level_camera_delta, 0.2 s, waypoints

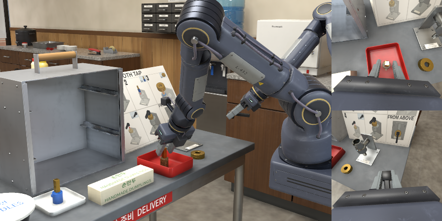R 251 378 1460, -70 68 22, 30 0 95, 23. L -4 425 1190, -33 80 50, 84 0 55, 33. Base. Camera 486, 0 24 97, 100 0 0

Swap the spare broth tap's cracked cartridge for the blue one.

R500500500500500500477 L499473480500501500507 B500500500
